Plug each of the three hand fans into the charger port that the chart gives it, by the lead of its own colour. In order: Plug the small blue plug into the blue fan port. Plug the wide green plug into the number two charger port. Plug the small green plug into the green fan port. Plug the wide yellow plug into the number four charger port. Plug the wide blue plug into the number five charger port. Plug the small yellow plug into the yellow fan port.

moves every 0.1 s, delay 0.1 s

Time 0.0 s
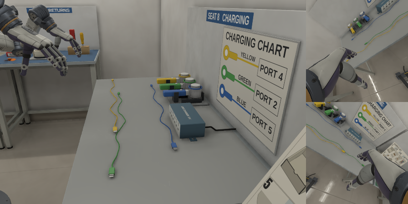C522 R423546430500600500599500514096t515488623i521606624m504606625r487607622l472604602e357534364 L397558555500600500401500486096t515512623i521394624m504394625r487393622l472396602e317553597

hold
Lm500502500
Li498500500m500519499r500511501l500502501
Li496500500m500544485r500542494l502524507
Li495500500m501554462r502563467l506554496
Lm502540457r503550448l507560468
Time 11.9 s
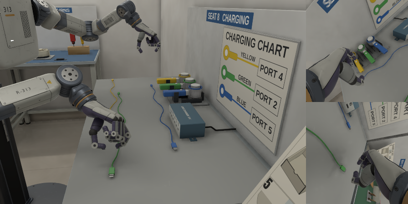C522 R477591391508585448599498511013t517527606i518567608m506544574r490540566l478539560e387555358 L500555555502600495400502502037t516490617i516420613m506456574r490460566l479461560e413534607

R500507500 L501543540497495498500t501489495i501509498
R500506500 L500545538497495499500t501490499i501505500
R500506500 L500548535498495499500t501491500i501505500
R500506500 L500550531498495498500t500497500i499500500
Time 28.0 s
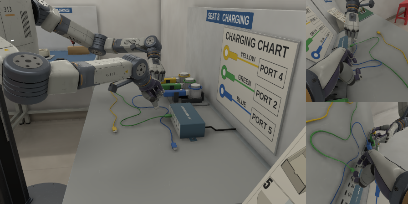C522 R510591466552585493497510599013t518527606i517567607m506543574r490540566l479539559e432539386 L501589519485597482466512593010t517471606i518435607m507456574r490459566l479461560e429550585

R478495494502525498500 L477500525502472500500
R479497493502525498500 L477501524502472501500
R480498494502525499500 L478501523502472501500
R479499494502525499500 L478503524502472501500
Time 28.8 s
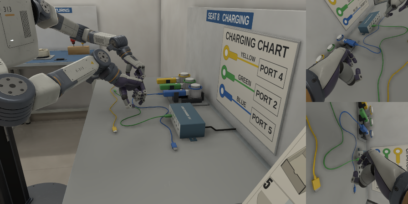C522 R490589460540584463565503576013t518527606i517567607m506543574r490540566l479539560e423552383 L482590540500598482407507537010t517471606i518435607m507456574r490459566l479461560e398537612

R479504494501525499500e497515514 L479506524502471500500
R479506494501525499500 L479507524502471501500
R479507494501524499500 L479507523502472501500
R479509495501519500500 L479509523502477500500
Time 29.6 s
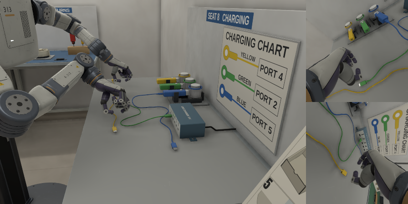C522 R472594454516585451596498528013t518527606i517567607m506543574r490540566l479539560e417565392 L465596560509599490404506472010t517471606i518435607m507456574r490459566l479461560e385524619

R495506498500501501500 L494507506
R498503499 L497504503
R500501500500500500500
hold
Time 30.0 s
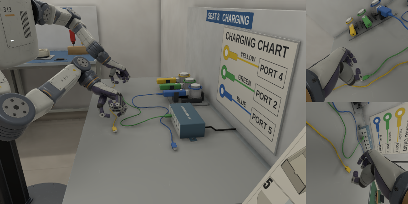C522 R469597453515585450596499527013t518527606i517567607m506543574r490540566l479539560e415566392 L462599563509599490404506471010t517471606i518435607m507456574r490459566l479461560e385519620

hold
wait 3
L499499500
hold
hold
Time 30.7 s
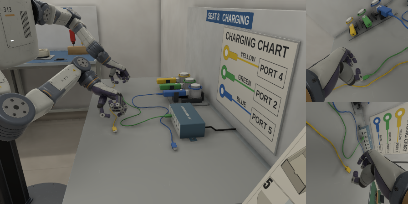C522 R470597453516585450596498527013t518527606i517567607m506543574r490540566l479539560e415566391 L461599563509599490404506471010t517471606i518435607m507456574r490459566l479461560e385518620

hold
R499504500 L497503496t500499500i500501500
R499510500 L493506492t501495498i501505498m500500498r500500498l500500498
R499515500 L490510487t500498500i500502500m499500500r500501500l501500500e494521497
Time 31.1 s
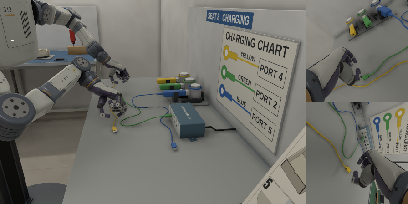C522 R470598453516585450596498527013t518527606i517567607m506543574r490540566l479539560e414566391 L461600562509599490404506471010t517471606i518436607m507456574r490459566l479461560e385519620

R499518500 L489514485t501494498i501505498m500500498r500500498l501500499e492527495
R499519500500499500500 L490517486t500500501i500501500m500500501r500500501l500500501e491529493
R499516500 L492517491t500497499i500504499m500500498r500500499l500500499
R500511500 L496514495t499503502i499498502m500500502r500500502l500500501
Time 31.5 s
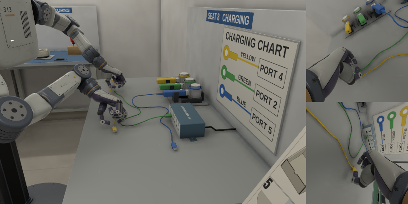C522 R469605453516585450596498528013t518527606i517567607m506543574r490540566l479539560e412568391 L456605557509599490404506471002t518466605i518440606m506456573r490460565l479461559e382530618

R500508500 L499509498r500500501
L500504499m500500502
Lt500501500i500499500
R500500500
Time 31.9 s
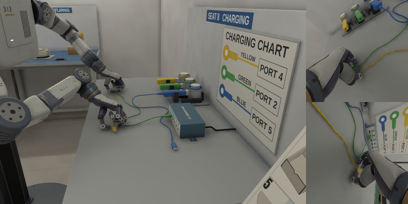C522 R469608453516585450596498528013t518527606i517567607m506543574r490540566l479539560e411569391 L455609555509599490404506471005t517468606i518438608m506457574r490460566l479461560e380534616

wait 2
R500501500 L500501500
R500502500t499500500 Lt500502501
L500502501
R500503499t500505500i500495500 Lt500497501i500505500
L500501500
R500502499 Li501505500
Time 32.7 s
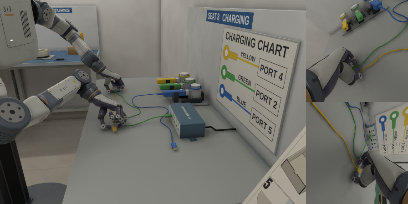C522 R469609453516585450596498528010t517529606i517566607m506543574r490540566l479539560e411569391 L455609555509599490404506471003t518467606i518440608m506457574r490460566l479461560e380534616

Ri501496500 Lt500497500i501505500
Ri501496500 Lt500497500i501505500
Rt501501500i501496500 Lt500497500i500505500
Rt500502501i500496501 Lt500502500i500505499
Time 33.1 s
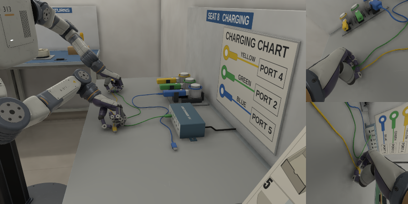C522 R469609453516585450596498528005t517532606i518562607m506543574r490540566l479539560e411569391 L455609555509599490404506471000t517465607i519446608m506457574r490460566l479461560e380534616

Rt500503501i500496501 Li501505499
R500503500t500503500i500496500 Lt500497498i500503498
Rt501501499i500498499 Lt500495498i500503498m500500498r500500499l500500499
R500503499t501506496i501494496m500500498r500501498l500500498 Lt500494498m500500497r500500498l500500498
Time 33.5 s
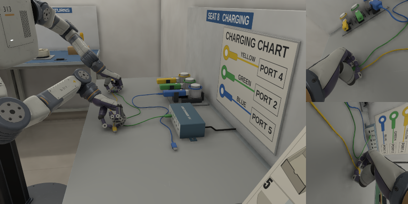C522 R469608453516585451596498528003t517533607i518560608m506543574r490540566l479539560e411569391 L455610555509599490404506471000t518465606i519450608m506457574r490460566l479461560e380534616

Rt502511494i502490494m500500497r500500497 Lt500494498i501504497r500500497
Rt502512494i502489494m500500497r500500497l501500497 L501501501t500494498i501505497m500500497l500500498
Ri502488494m500500497r500500497 L501502501t500493497r500499498l500499498
Rm500500497r500500497l501501498 Li501506496m500500498r500499498
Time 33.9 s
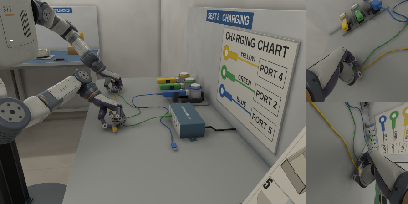C522 R469608453516585450596498528003t517533606i518560607m506543571r490540563l479539557e411569391 L455610555509599490404506471000t518464606i519450608m506456571r490460563l478461557e380534616

Rm500500497r500500497l501500498 Lt501492497i502507496
Rm500500497r500500497l500500498 Lt501491496i502507495m500500499l501500499
hold
Rm500500497r500501497l500500498 Lt501490495i502509494m500500499r500500499
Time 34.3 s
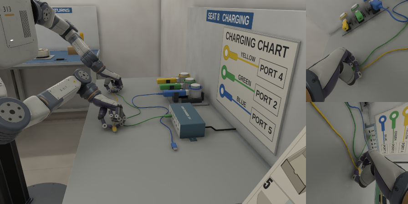C522 R469608453516585450596498528003t517533606i518560607m506543567r490540559l479540554e411569391 L455610555509599490404506471000t518464606i519450608m507456569r490459561l479460556e380534616

hold
Lt501489495m500500498r500500498l500500499
Rm500501498r500501499l500501499 L501501500t501488494i502510493
R500500500 L501499500
R500496500 L502496500t501487493i502511492r500499499l500499499
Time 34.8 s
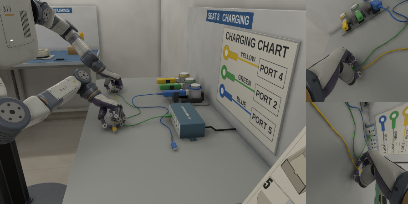C522 R469608453516585450596498528004t517533606i518560607m506544563r490541557l479540552e411569391 L455610555509599490404506471000t518464606i520450608m507456567r490459560l479460554e380534616

R503491499500496500500m500501499r499501499l500501499 L504491500
R506486498500491499500t501509496i502492496 L506486498500501499500t501486493i502513491m500499499
R510484498500485500500t500506497i501495497r499501499l500501499 L509483496500506499500t501485492l500500499
R514484497500481500500 L513482495499512500500i503514490m500500498r500500499
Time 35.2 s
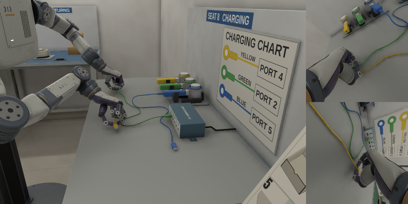C522 R471604453521585452593498537004t518533607i518560608m506545562r490542556l478541551e412567389 L457605555509599490404506473000t518463606i520450608m507456566r490458559l478459554e381533617

R518486497500479500500i501494497r500501500 L516484494498519500500t502484491i503515489
R520489496500478500500t500508496i501493496 L517486493498525500500
R522492496501478500500t501509496i502492496 L517488492497528500500t502483490i504516488r499499499l500500499
R522494496501479500500t501510495i502490495e505476479 L518489491497528500500t502482489i504516487m500499499
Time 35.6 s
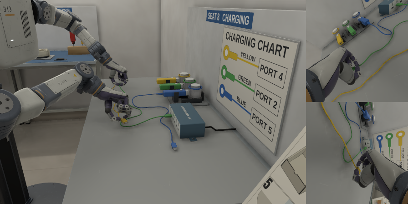C522 R479599452535585460577499564004t517533606i518560608m506545562r490543556l478542551e413559380 L464599552505599486400506503000t518463606i519449608m507456565r490458558l478459553e386523619

R521496497500480500500t501511494i502489494 L519491492497526500500
R520498497500481500500t501513493 L519492493497524500500t502481488i504518486r500500499l501499499
R519499497501482501500i502488493 L518494493497523499500
R519499497501482501500 L518495492498523499500
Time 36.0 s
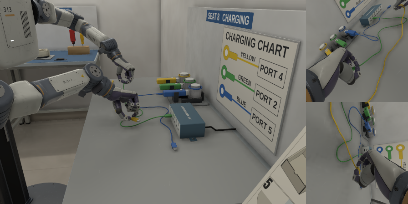C522 R488597451544585472556499583004t517533607i518560608m506545562r490543556l478542551e415550372 L471595548499598481408507539000t518463606i519449608m507455564r490458557l478458552e390521619

R519500496500482500500 L518496492498524500500
R521501497500480500500 L520497491497526500500
R522501497501479500500 L521498491497527500500
R522501498501481500500 L520499491497526499500
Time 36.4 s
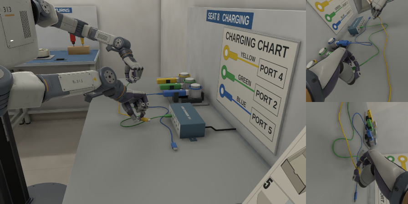C522 R497597450550585485530499595004t517533607i518560608m506545562r490543556l478542551e419540369 L479593545492597479428509569000t518463606i519449608m507455564r490458557l478458551e397531615

R520502497500482500500 L519500493497524499500
R518502498500483501500e512490509 L517502495498523500500
R517502499500483501500 L516503496498523500500
R514503501501483500500t501511494i502489494 L514504496498521499500
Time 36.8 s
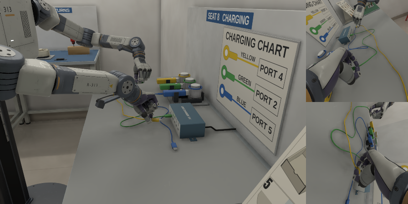C522 R506598450552585498505499600004t517533607i518560608m506545562r490543556l478542551e426531372 L487593542485597479457512590000t518463606i519449608m507455564r490458557l478458551e409543605

R513502501501485500500i502490495 L512505498499518499500
R509502501500490500500i502489494 L510504500500513500500
R506501501500495500500t501508496i502492496 L507502500
R503501501t500506497i501495497 L503502500
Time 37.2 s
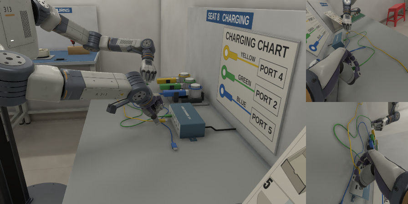C522 R511599450551585508486498599004t517533607i518560608m506545562r490543556l478542551e428536377 L492595541481596481479515597000t518463606i519449608m507455564r490458557l478458551e421547595

hold
hold
hold
L500500500500500500500
hold
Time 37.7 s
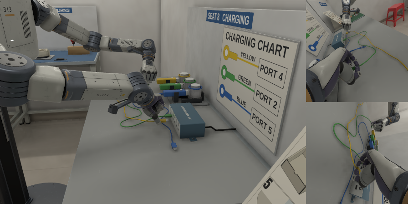C522 R511599450551585509486498599004t517533607i518560608m506545562r490543556l478542551e428536378 L492595541481596482479514597000t518463606i519449608m507455564r490458557l478458551e422548595

hold
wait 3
R503503502500498500500 L503501500500501499500
R507506505500497501500 L506503500
R509507507501497501500 L509504499501501498500
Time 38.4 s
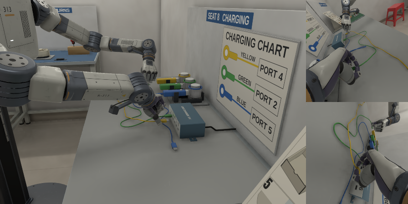C522 R512600451551585510484498599004t517533607i518560608m506545562r490543556l478542551e429537379 L493595541481597482480514597000t518463606i519449608m507455564r490458557l478458551e422548594

R508506506501497501500 L511505498501501498500
R506505505500497501500 L512504498501502498500
R506503504 L512503498501502497500
R504502502500499500500 L511503498
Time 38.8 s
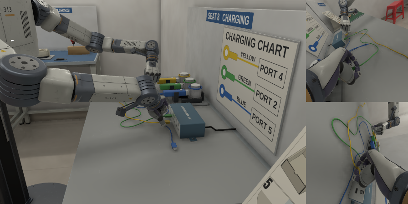C522 R515602454549586513480497598004t517533607i518560608m506545562r490543556l478542551e431540385 L498597541483597483482514597000t518463606i519449608m507455564r490458557l478458551e426548591

R503501501 L510503499500501498500
R503500500 L508502500
L507501500501500499500
R502499500 L505501500
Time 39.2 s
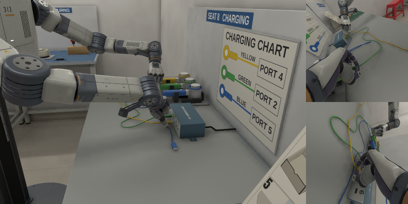C522 R517603454549586513479497598004t517533607i518560608m506545562r490543556l478542551e432540387 L502598540486598484484514598000t518463606i519449608m507455564r490458557l478458551e429549587

R503499500 L504501500
L503500501
R502500501 L503500501
R503500501 L504500501
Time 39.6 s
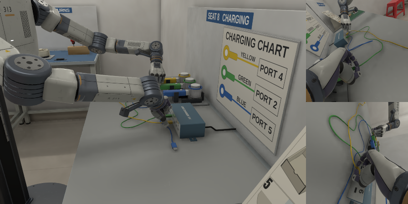C522 R518603454549586513479497598004t517533607i518560608m506545562r490543556l478542551e433540388 L503599540486598484484513598000t518463606i519449608m507455564r490458557l478458551e430548586

R503500501500501500500 L505500500
R503500500500504500500i501494497 L506500501
R502500500500507500500t500507496i501492496 L508500501t502480487i504518485m500500499r500499499
R502501500t500509496i502491496 L509500501
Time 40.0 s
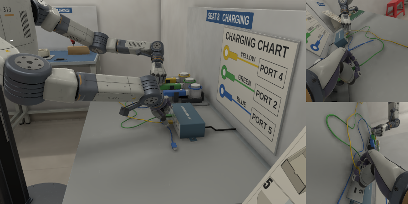C522 R518602454549586511483497598004t518533606i518560608m506545562r490543556l478542551e433540388 L505599541486598484484513598000t518463607i519449609m507455564r490458557l478458551e432548584

Rt500505497i501494497 L511499502
L512499503
L513499503
hold
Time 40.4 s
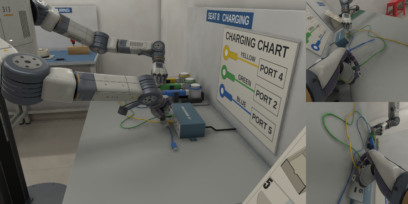C522 R518602454550586510486497599004t517533606i518560608m506545562r490543556l478542551e433540388 L506599541486598484484513598000t518463607i519449609m507455563r490457556l478458551e434548583

hold
hold
hold
R503503501
R504504501
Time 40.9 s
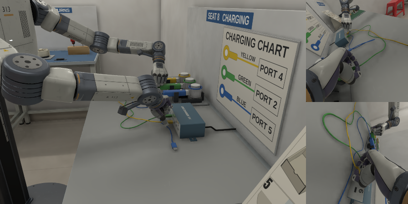C522 R518602454550586510486497599004t517533606i518560608m506545562r490543556l478542551e433540388 L506599541486598485484513598000t519463607i519449608m507455563r490457556l478458551e434547582

hold
R504503500t500507497i501493497
Rt500508496i502492496
Rt500509495i502491495
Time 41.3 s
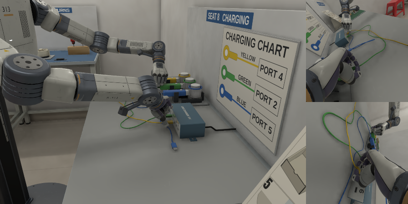C522 R518603454550586510486497599004t518533606i518560608m506545562r490543556l478542551e433540388 L506599541486598485484513598000t519463607i519449608m507455563r490457556l478458551e434547582

Rt500511495i502490494
Ri501489494
Rt500512494i502488493
R503502501498500500500t501517491i503484490m500500501 L507499502
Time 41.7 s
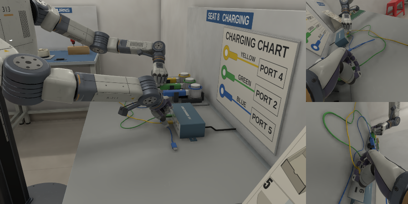C522 R518603454550586510486497599004t517533606i518560608m506545562r490543556l478542551e433540388 L506599541486598485484513598000t519463607i519449608m507455563r490457556l478458551e434547582

R503502501494498499500t502519489i504483489e506490502 L504499501e500496503
R503502501493497499500i503482488 L502499501t502481488i504517486
R503501502495498500500t501520489 L502500501499500500500t501489494i502507493m500501504r500502503l500501502
R504500500 L500500501t499500498i499495498m499500507r500502507l501503504
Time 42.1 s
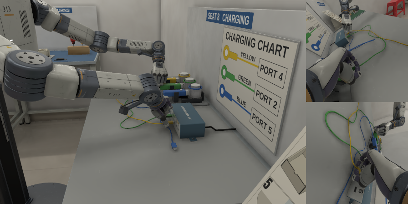C522 R518603454551586505483503599004t518533607i518559608m506545563r490543556l478542551e434537389 L506599541486598485484513598000t518463607i519449609m507455563r490457556l478458551e434547584

R506500500499500500500 L496499500t499505500i499490499m499501509r500502508l501502507
R507500500499500500500 L492495498t499506501i499490500
R507500500 L488489498t500506501m500501504r500501503l500500504
R508499500499500499500 L487483499t500505501i499495501m500500502r500500502
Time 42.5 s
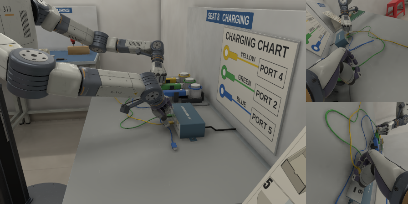C522 R519603454550586504483506598004t518533607i518559608m506545563r490543556l478542551e435537390 L504598540487598484484514598002t517466606i518440607m506456572r490459564l479461558e432547586

R509499501499500499500 L490479499t500503500i499497500r500500501
R510499501 L494481499
R511500500499501499500 L498491499
R511500500
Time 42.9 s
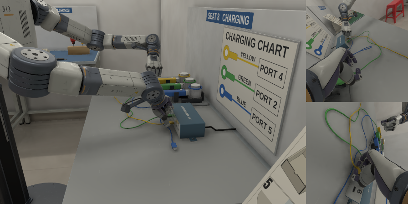C522 R520603454550586503482507598004t520533607i518559607m506545563r490543556l478542551e436537391 L499589540487598484484514598009t517470607i517435608m506456574r490460566l479461559e427545591

R511500500
R509500500500500500500
hold
hold
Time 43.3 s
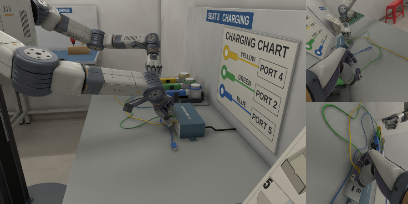C522 R521603455551586502482508598004t520533607i518559607m506545563r490543556l478542551e437536393 L499588540486598484484514598009t517470606i517435608m506456574r490460566l479461559e427545591

hold
hold
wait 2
L502502500
L503502500
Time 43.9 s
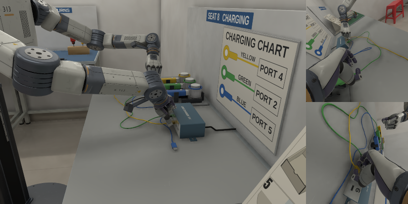C522 R522603455551586502482508598004t520533607i518559607m506545563r490543556l478542551e437536393 L499588540486598484484514598009t517470606i517435608m506456574r490460566l479461559e427545591

hold
Rt498520488
hold
Rt498519489i504482490
R503501499t497517490i503484491
R502501499t498513493i503487493
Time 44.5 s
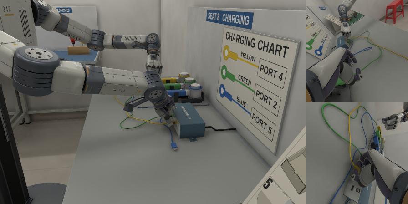C522 R522603455551586502482508598004t520533607i518559608m506545563r490543556l478542551e437536393 L500589540486598484484514598009t517470606i517435608m506456574r490460566l479461559e428545591

R501501499t499505498i501495498
Rt501499500i498500500
R497500499t501499500i497501499
R492498498
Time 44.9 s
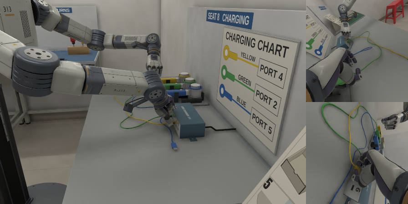C522 R522603455551586502483508598005t519532607i519560608m506545563r490543556l478542551e437536392 L500589540486598484484514598009t517470606i517435608m506456574r490460566l479461559e428545591

R488493498i499500499
R486485498t500495500i499504500
R487479498t499494501i499506500m500499505r500498504l501498504
R490478498t498496500m500500506r500499503l500499503e498483485
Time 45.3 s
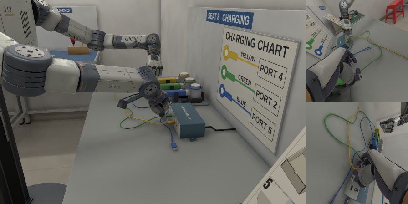C522 R517599454551586502483508598009t520529607i518563607m506545563r490543556l478542551e435534386 L500589540486598484484514598009t517470606i517435608m506456574r490460566l479461559e428545591

R494484499m500500506r500498507l501498506e500487491
Rm500500505r500500504l500499503
Rm500499505r500500504l500500503
Rr500500502l500500502
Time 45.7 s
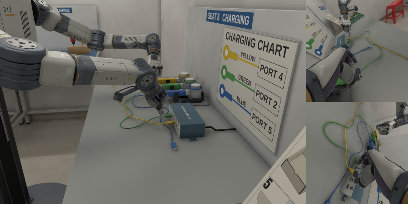C522 R514593453551586502483508598013t518527607i517567607m506544571r490541563l478539557e434529382 L500589540486598484484514598009t517470606i517435608m506456574r490460566l479461559e428545591

Rr500500502l501499502
Rl501500501
Rr500499501l501500501
R498498500r500499501
hold
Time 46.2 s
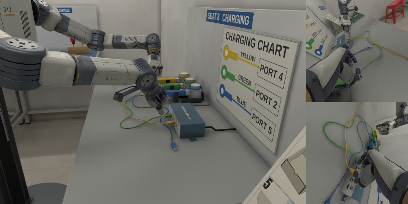C522 R514593453551586502483508598013t518527607i517567607m506544574r490541565l479539559e434529382 L500589540486598484484514598009t517470606i517435608m506456574r490460566l479461559e428545591

Rr500500501
hold
hold
R501498499500506500500 L496499504501494500500
R502497496500512500500 L491499508501488500500
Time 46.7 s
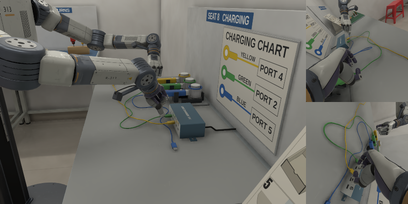C522 R514593453551586502483508598013t518527607i517567607m506544574r490540566l479539559e434529381 L500589540486598484484514598009t517470606i517435608m506456574r490460566l479461559e428545591

R503494492500519499500 L482499516501481501500
R504493490501524498500 L475498522501475501500e455484539
R505493488501527498500 L472498526501473500500
R505494487502527499500 L471499525501473500500
